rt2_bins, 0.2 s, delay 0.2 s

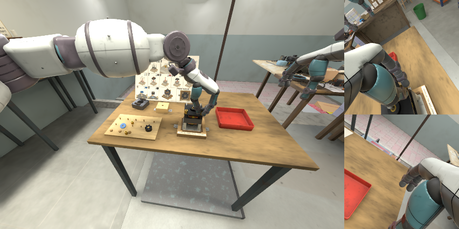R 726 -449 220, -1 0 -100, 100 -5 -1, 90, tips 22 3 153, 34 113 155, 9 113 154. L 659 -85 141, 1 0 -100, -3 100 0, 0, tips 22 -49 153, 34 -68 155, 8 -69 154. Base. Head 4 38. Camera 265 7 418, 79 6 -61, 7 -100 0

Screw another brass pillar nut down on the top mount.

0 128 128 128 128 128 128 62 128 128 128 128 128 128 128 128 128 129 128 128 128 128 51 255 128 128 128 128 128 128 128 128 128 128 128 128 128 128
